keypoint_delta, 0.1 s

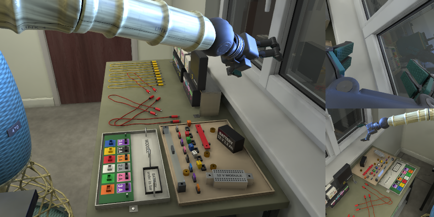R 279 277 729, 69 46 55, 71 -57 -41, 112. Base. Camera 620, 0 51 86, 100 0 0

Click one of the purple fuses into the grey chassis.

R499500476490528473499529487 B500500500
